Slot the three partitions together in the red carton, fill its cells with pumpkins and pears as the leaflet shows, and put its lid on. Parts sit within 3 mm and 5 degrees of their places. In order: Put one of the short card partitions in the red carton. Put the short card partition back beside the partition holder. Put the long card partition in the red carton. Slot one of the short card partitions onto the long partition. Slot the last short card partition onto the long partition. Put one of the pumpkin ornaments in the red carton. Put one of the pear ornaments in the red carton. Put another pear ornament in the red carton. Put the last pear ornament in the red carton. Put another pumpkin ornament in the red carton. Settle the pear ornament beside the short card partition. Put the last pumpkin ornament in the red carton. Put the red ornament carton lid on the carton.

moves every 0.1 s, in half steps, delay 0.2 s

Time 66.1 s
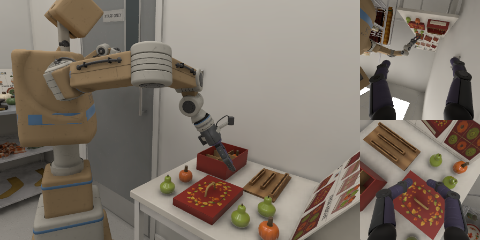C515 R547586425559580495495497400032t500475646i500523647e483511384 L438526574557535425571526566126t500575646i500426647e347529618

R574514443503500495500
R565512450503500495500
R549508463501500494500
R533504475
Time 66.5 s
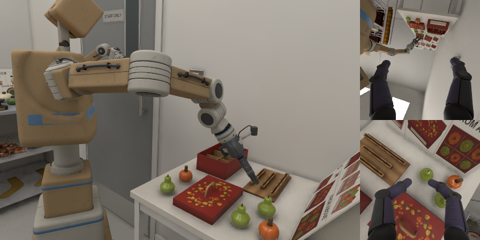C515 R563590414561579495494499400035t500474646i500525647e483515382 L438526574557535425571526566126t500575646i500426647e347529618

R517500487502500497500
hold
hold
hold
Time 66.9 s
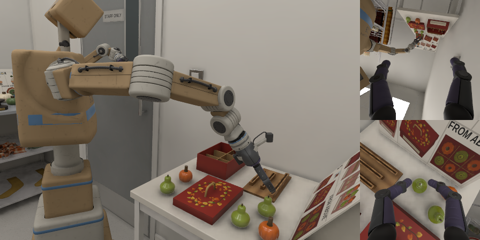C515 R571592408563578496493500400035t500474646i500525647e484517382 L438526574557535425571526566126t500575646i500426647e347529618

hold
hold
R494498499
hold
R497496498
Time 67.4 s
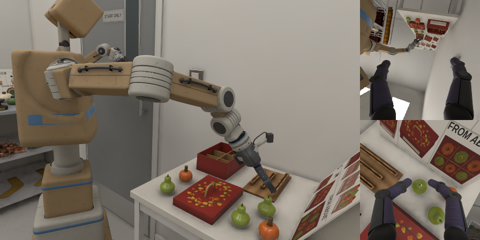C515 R571592408563578496493500400035t500474646i500525647e484517382 L438526574557535425571526566126t500575646i500426647e347529618

hold
hold
R498514499
R500530500498502499500
R500538500
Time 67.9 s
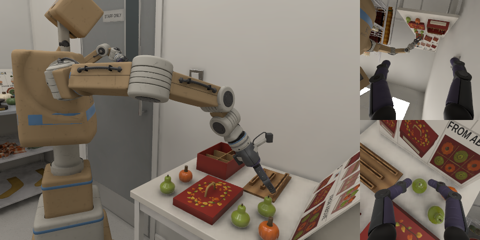C515 R571593408563578496493500400035t500474646i500525647e484518382 L438526574557535425571526566126t500575646i500426647e347529618

R498538499t500504500i500495500
R497536498
R498528499t500504500i500495500
R498514499t500504500i500495500
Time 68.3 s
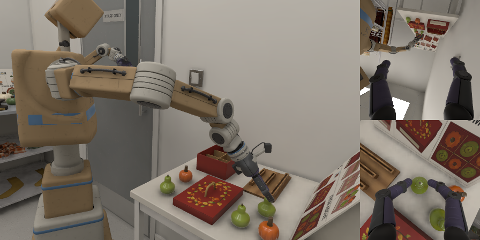C515 R571601408563578495492500400029t500477646i500522647e485522384 L438526574557535425571526566126t500575646i500426647e347529618

Rt500504500i500495500
Rt500504500i500495500
Rt500504500i500495500
Rt500501500i500497499
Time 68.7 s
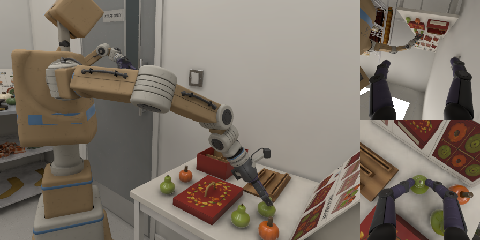C515 R571603408563577495492500400020t500481646i500517647e485523384 L438526574557535425571526566126t500575646i500426647e347529618

Rt500504499i500493497
R498494499t500507497i500488495
R498478499t500508497i500488495
R498458499t500509497i500487496
R497434501e495466497
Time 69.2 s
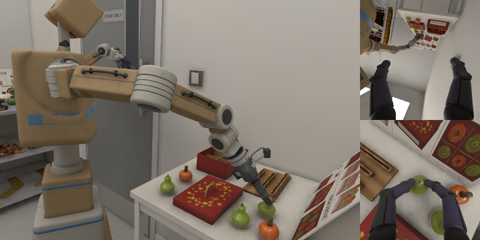C515 R571603408563578495492500400017t500482646i500516646e485523384 L438526574557535425571526566126t500575646i500426647e347529618

R496420502e497458501
R496416516501498503500i500487495
R494422535
R490444566502496501500
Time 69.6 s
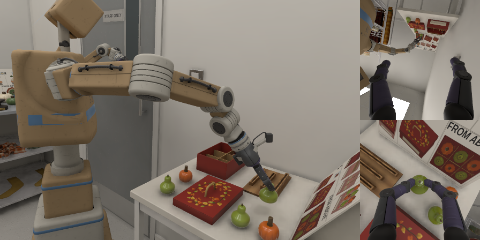C515 R571589408563577495493500400016t500482646i500515647e484517382 L438526574557535425571526566126t500575646i500426647e347529618

R487470587503494502500
R484486601503492502500
R483496603503492502500
R482500605505492503500
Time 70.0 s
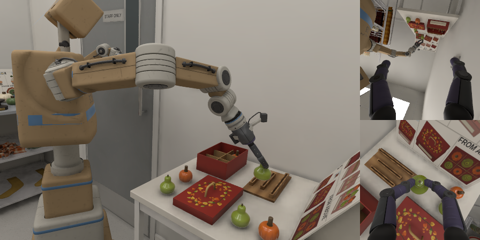C515 R569580424562578499497502400016t500482646i500515647e485511387 L438526574557535425571526566126t500575646i500426647e347529618

R484500606505492503500
R483502603505492503500
R485502604505490503500
R484500601503490502500
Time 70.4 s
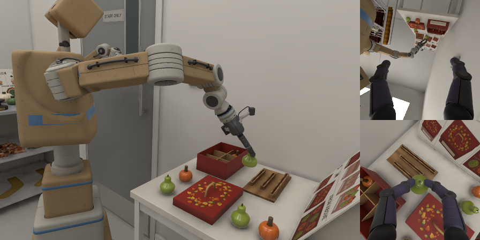C515 R565580446561579505502505400016t500482646i500515647e490510400 L438526574557535425571526566126t500575646i500426647e347529618

R482500605504492500500
R482500605506492501500
R484500601505492503500
R485500604505492503500
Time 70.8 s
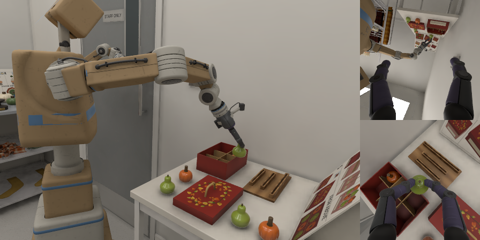C515 R562581469559580511508508401016t500482646i500515647e492510415 L438526574557535425571526566126t500575646i500426647e347529618

R484500601503492502500
R483500599503492502500
R484498590504492500500
R488498569504494500500
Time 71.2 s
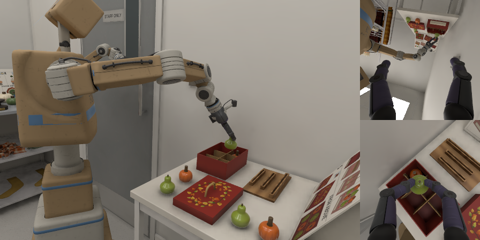C515 R559582494556581517514511402016t500482646i500515647e490513437 L438526574557535425571526566126t500575646i500426647e347529618

R493498544504496500500
R495498520
hold
hold
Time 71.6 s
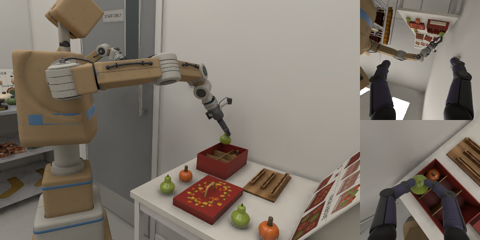C515 R557582505555581521517513402016t500482646i500515647e488514446 L438526574557535425571526566126t500575646i500426647e347529618

hold
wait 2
R498496495
hold
R498498495
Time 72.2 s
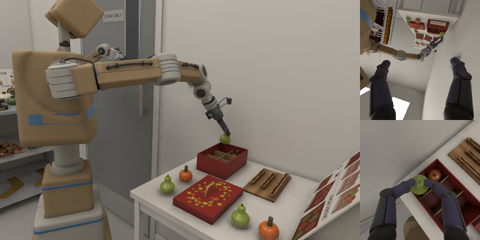C515 R557582505555581521518513402016t500482646i500515647e488515446 L438526574557535425571526566126t500575646i500426647e347529618

hold
hold
R496514495498500499500
R495534493
R495548493
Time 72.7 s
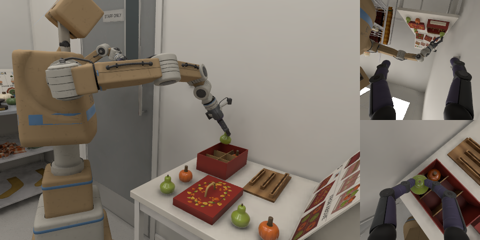C515 R557583505555581521518513402016t500482646i500515647e488515446 L438526574557535425571526566126t500575646i500426647e347529618

R497556494
R496558495
R498552496
R497540498
